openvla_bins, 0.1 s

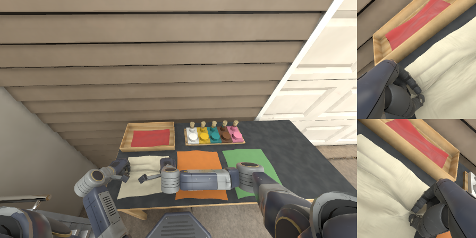R -78 285 642, -9 72 69, -14 -70 70, 0, tips 15 39 123, 17 54 123, 7 45 62, -11 43 56, -22 42 51. L -271 286 641, 8 70 71, -3 71 -70, 0, tips 16 -39 122, 16 -55 124, 7 -45 63, -10 -43 56, -22 -42 51. Base. Camera 672, 0 -70 -72

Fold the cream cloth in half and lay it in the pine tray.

128 126 126 128 128 128 0 128 128 128 128 128 128 128 128 128 128 128 128 128 128 128 128 126 126 128 128 128 0 128 128 128 128 128 128 128 128 128 128 128 128 128 128 128 128 128 128
